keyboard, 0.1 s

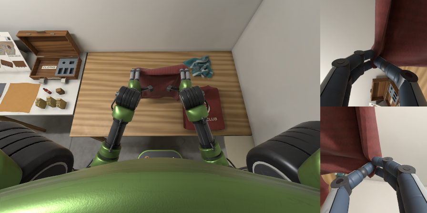R 114 605 425, 0 26 97, 0 -97 26, 0, tips 0 -7 145, 12 6 146, -12 7 147. L -114 605 425, 0 25 97, 0 97 -25, 0, tips 0 8 144, 12 -7 147, -12 -6 147. Base. Head 0 68. Camera 1021, 0 93 38, 100 0 0

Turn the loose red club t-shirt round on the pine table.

B 1 26 0.0
